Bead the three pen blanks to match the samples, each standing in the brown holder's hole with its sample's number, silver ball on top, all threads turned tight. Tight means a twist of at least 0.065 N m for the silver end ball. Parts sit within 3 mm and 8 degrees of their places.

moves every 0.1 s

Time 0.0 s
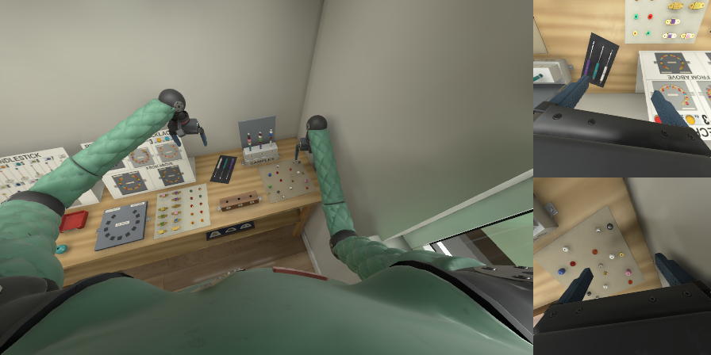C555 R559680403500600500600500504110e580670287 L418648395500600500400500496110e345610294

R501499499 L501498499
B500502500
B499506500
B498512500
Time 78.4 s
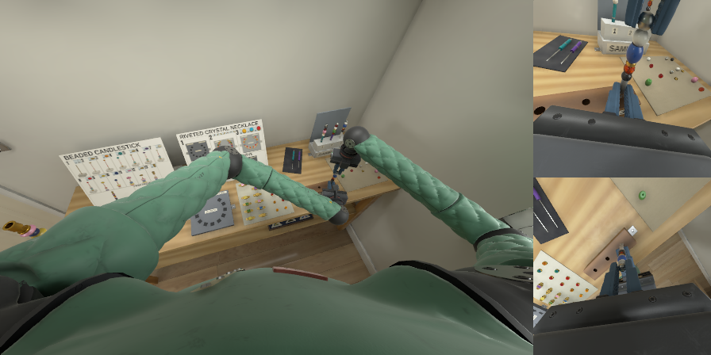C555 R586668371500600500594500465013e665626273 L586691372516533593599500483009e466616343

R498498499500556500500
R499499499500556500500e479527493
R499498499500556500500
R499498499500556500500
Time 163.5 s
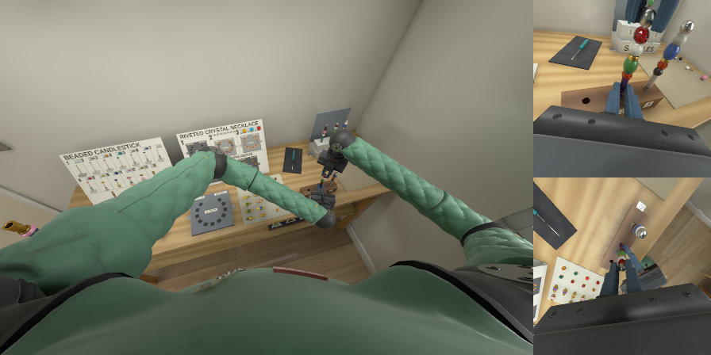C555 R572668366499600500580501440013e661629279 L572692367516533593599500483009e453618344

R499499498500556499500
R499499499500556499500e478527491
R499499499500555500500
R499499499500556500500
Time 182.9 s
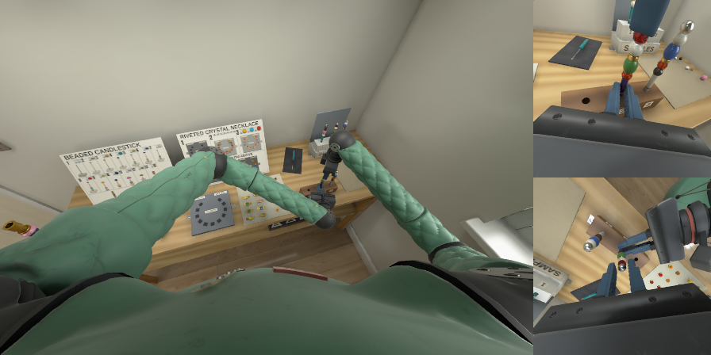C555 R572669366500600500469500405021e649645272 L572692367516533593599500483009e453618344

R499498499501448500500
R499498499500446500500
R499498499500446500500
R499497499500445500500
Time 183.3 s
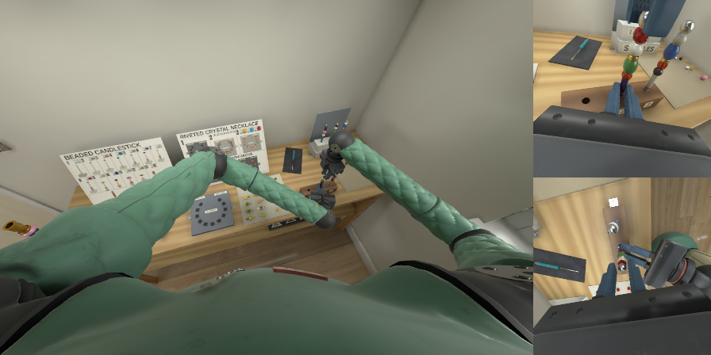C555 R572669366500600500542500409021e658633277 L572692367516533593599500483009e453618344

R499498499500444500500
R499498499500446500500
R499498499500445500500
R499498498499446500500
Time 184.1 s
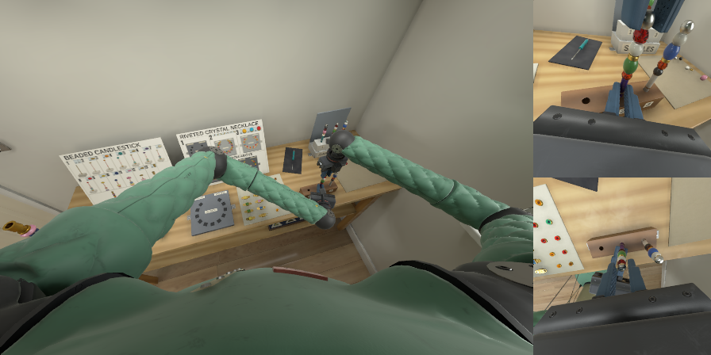C555 R572669366500600500591500541021e668615285 L572692367516533593599500483009e453618344

R499498499500446500500
R498499498500446500500
R499498499500445500500
R499498499500445500500
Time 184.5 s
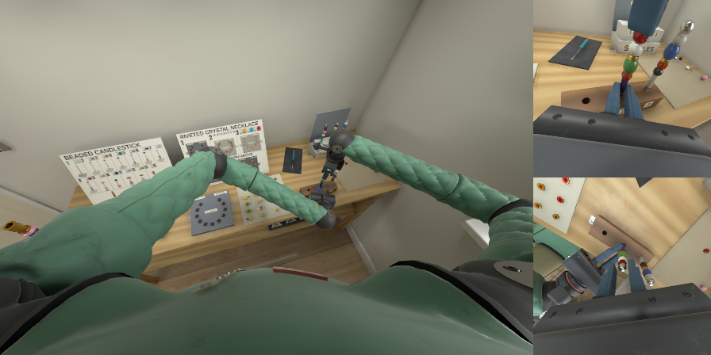C555 R572669366500600500538500593021e671608288 L572692367516533593599500483009e453618344

R499498499500445500500
R499498499500445500500
R499498499500446500500
R499499499500446500500
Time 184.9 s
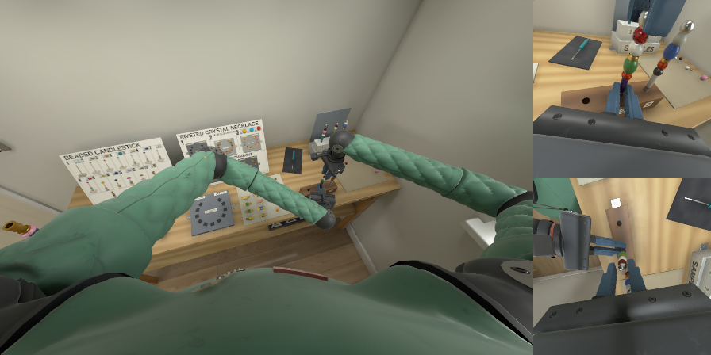C555 R572669366500600500462500593021e672603291 L572692367516533593599500483009e453618344

R499498499500445500500
R499498499500446500500
R499498499500445500500e502488508
R499499499501453500479
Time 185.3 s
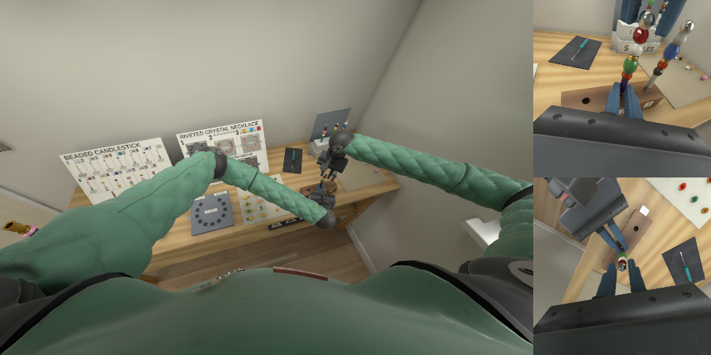C555 R572669366500600500408500540021e673598294 L572692367516533593599500483009e453618344

R499498499501488500500
R499498498500528500500
R499499498500552500500
R499499498500557500500
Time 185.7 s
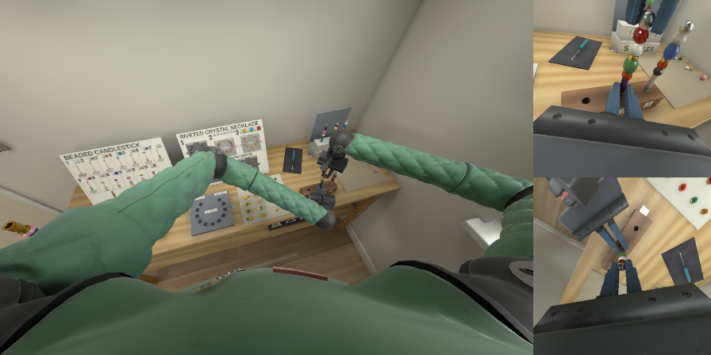C555 R572669366500600500417500556012e673599293 L572692367516533593599500483009e453618343

R499499499500556500500
R499499499500556500500
R499499499499556500500e495512497
R499499498499557500500
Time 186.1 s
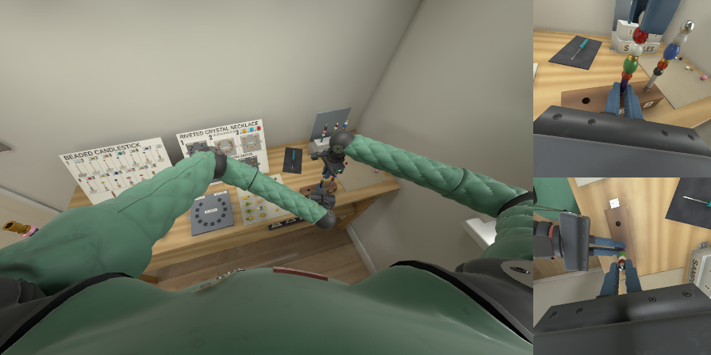C555 R572669366500600500483500598012e672604290 L572692367516533593599500483009e453618344

R499498499500555500500
R499499498500557500500
R499498499500556500500
R499499499500556500500
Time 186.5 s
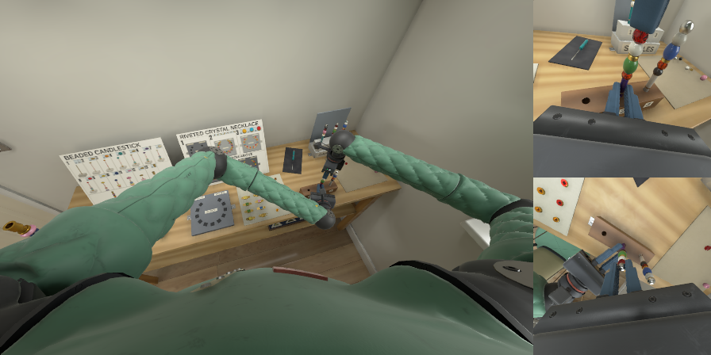C555 R572669366499600500558500582012e670610287 L572692367516533593599500483009e453618344

R499499499500556500500
R499499499499555500500
R499498499500556500500
R499498499500556499500e491518495
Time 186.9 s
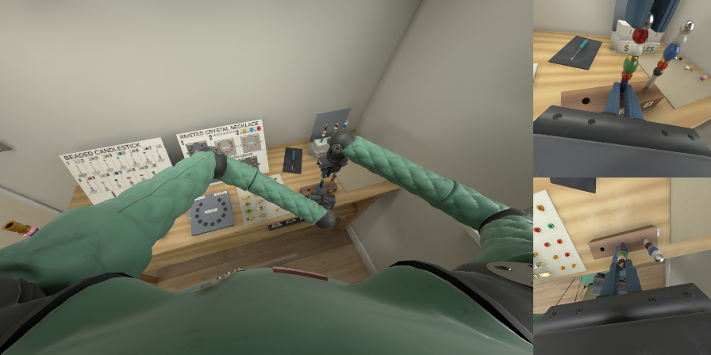C555 R572669366499600500599501517012e667617284 L572692367516533593598500483009e453618344

R499499499500557499500
R499499499500556500500
R499499499500556500500
R500498499500556500500
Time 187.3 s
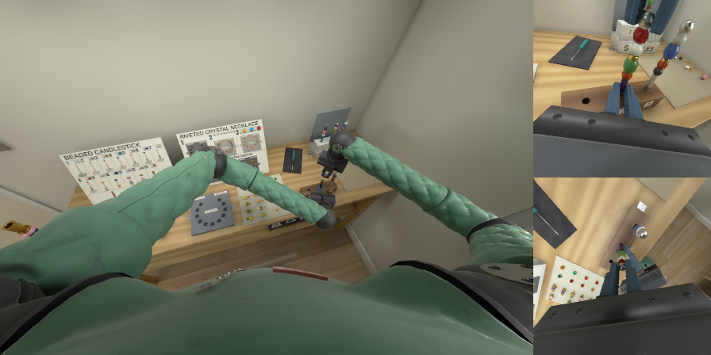C555 R572669366500600500581500442012e663625280 L572692367516533593598500482009e453618344

R499499499500557500500
R499499499500556500500
R499499498500549499500
R499499498500542499500e483520494
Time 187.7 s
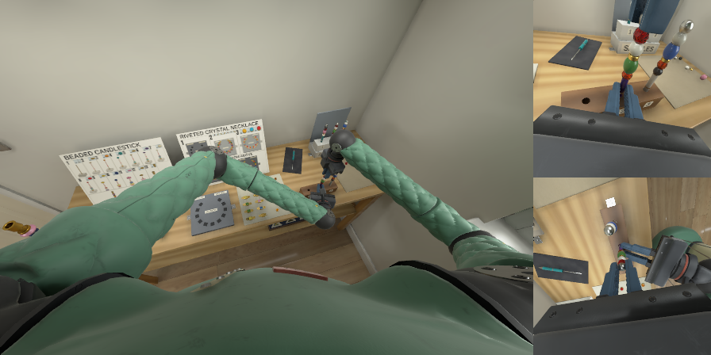C555 R572669366499600500518500402013e656636275 L572692367517533593598500482009e453618344

R499499499500535499500
R499498499500529500500
R499499499500524500500
R499499499500519500500
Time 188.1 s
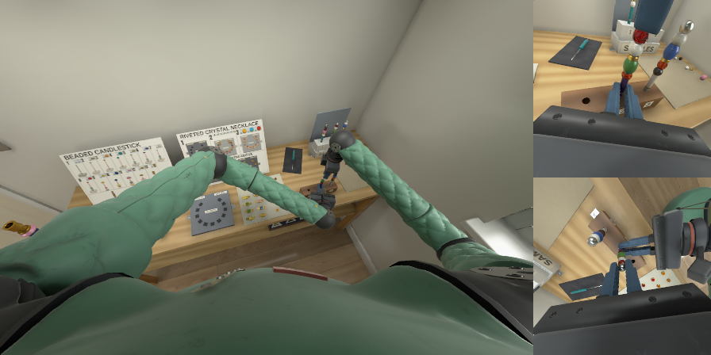C555 R572669366500600500479500402013e651642272 L572692367516533593598500483009e453618344

R499498499500515500500
R499499499500512500500
R499499499500510499500
R499499499500508499500
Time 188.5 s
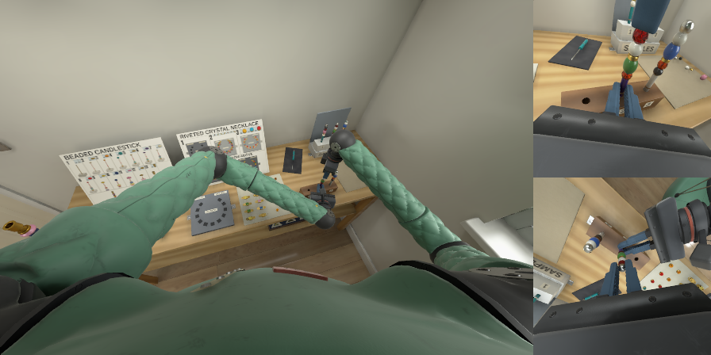C555 R572669366500600500458499409012e648646271 L572692367516533593598500482009e453618344

R499498499501507500500
R499498499501506500500
hold
hold
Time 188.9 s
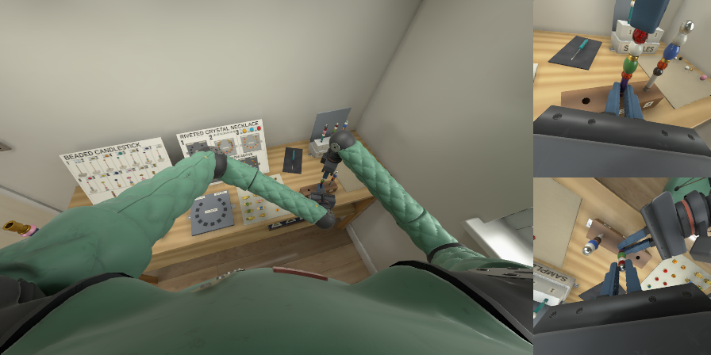C555 R572669366500600500451500413012e647647270 L572692367517533593598500483009e453618344

hold
L499499499500500500516
hold
hold
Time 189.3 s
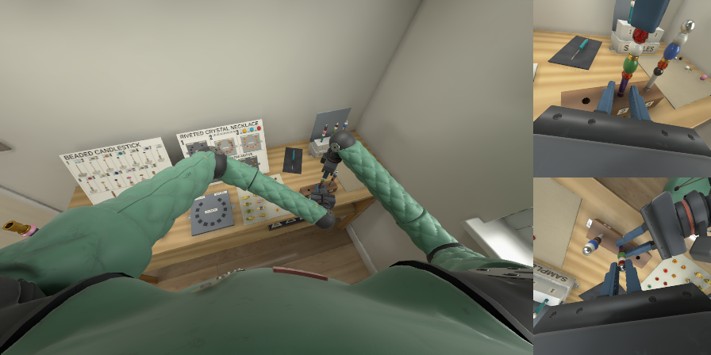C555 R572669366500600500451500413012e647647270 L572692367517533593598500483025e453618344

hold
R499498499498500501500 L499497497
R499497500495500502500e497499509 L499496495
R499497500494500502500 L498495492
L497494490
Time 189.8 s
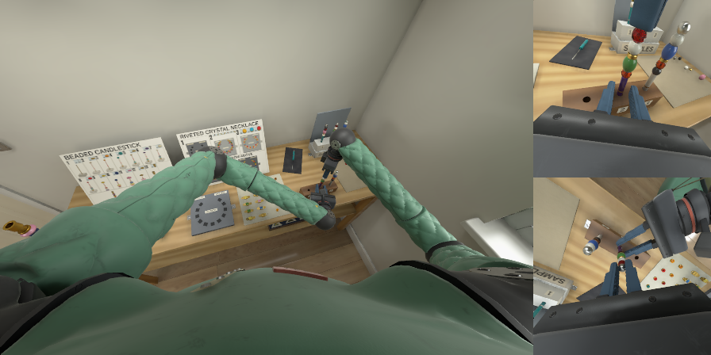C555 R572668367498600495451495413012e646647272 L572691366517533593598500482025e453618344

L497493489
R499500498 L497493490
L498494491
L498496494
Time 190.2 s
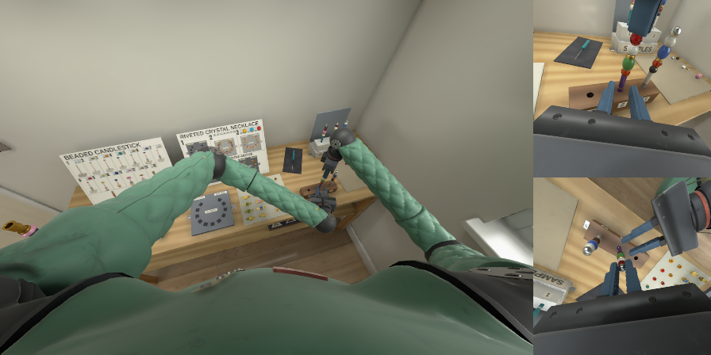C555 R572669367498600494451494413012e646647272 L571689362517533593598500482025e452618344

L499497496
hold
hold
hold
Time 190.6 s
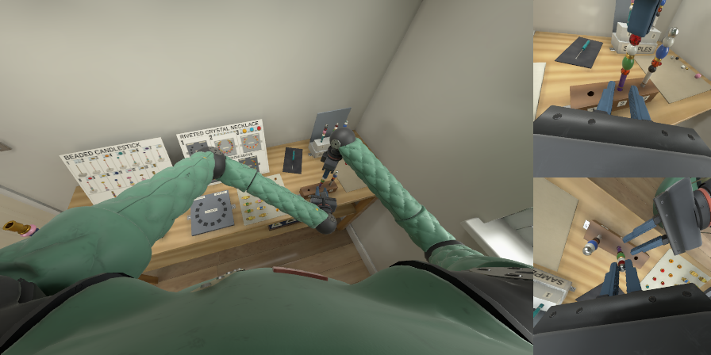C555 R572669367498600494451494413012e646647272 L571689361516533593598500483025e453618344

R498498499499500500500
hold
R498498499499500500500
R499499499
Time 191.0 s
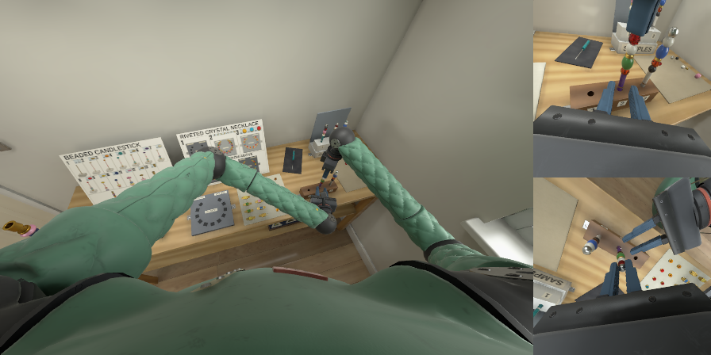C555 R572669367498600493451493413012e645647273 L571689361516533593598500483025e452618344

hold
hold
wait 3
R499499499499500500514
hold
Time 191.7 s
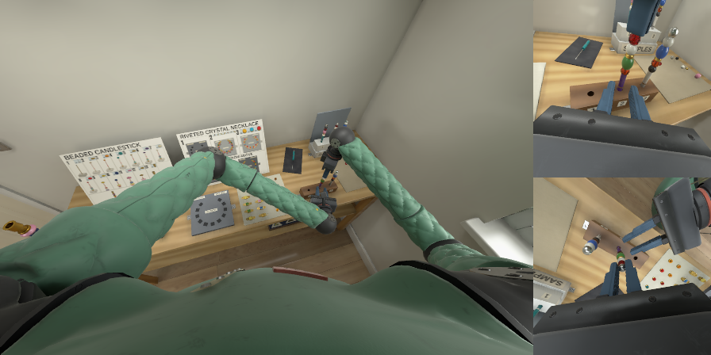C555 R572669367498600492451492413012e645647273 L571689361516533593598500483025e453618344

hold
hold
hold
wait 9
R502489501
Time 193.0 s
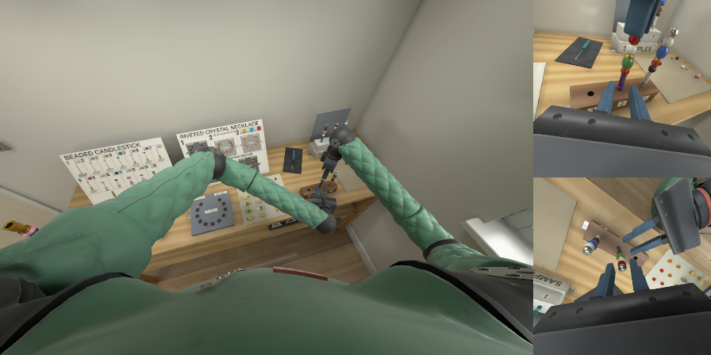C555 R572669367498600492451492413026e645647273 L571689361516533593598500483025e452618344

R506482503501499500500 L498498498
R510484505501492501500e515484510 L495497497499499498500
R514492507501484501500e528469513 L489496496498498494500
R524496514501475501500e536459514 L475496500494495487500
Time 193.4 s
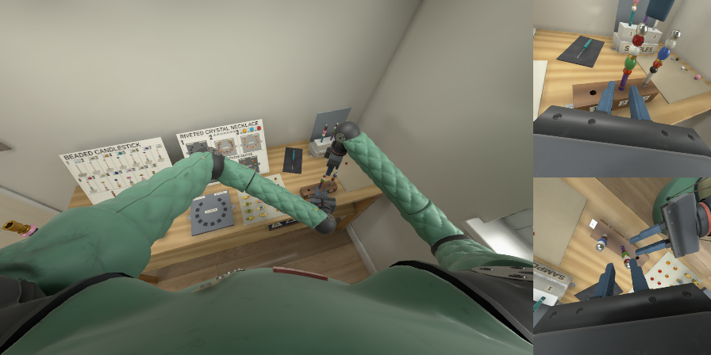C555 R576664369498600493461493408026e651640276 L569688361516534593599496484025e450619343

R533497519502469502500e540450515 L463497508491492481500
R537498522502465502500e536453512 L457498519489490478500
R539498522502465502500e526463508 L462498527489489478500
R539499522501465502500 L475499524488487475500
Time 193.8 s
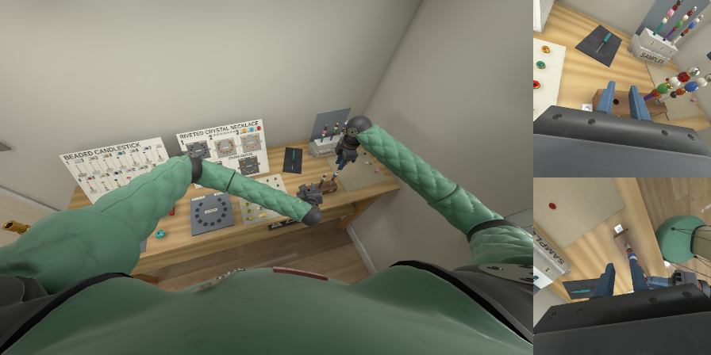C555 R591664378498600494506494400026e666622280 L554687367515543589595467499025e429622341

R542500523501464502500 L488500517486484472500
R543503524502464502500 L496501514485483471500e485523480
R542507523502464502500 L497500518485481471500e489521481
R536510520502464501500 L496500524486480472500
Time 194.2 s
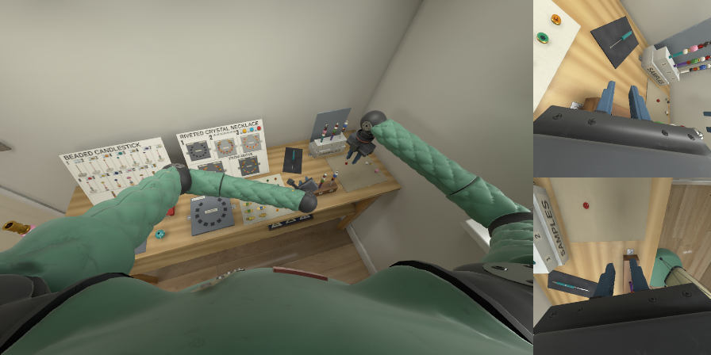C555 R608666388498600495554497416026e672613281 L551688375514555583571436530025e420631333

R530512518502465501500 L495501527486479473500
R526515516502465501500 L494501529486478473500
R527517517502464501500 L495501528486477474500
R529519516502464500500e495503508 L496500528486476475500
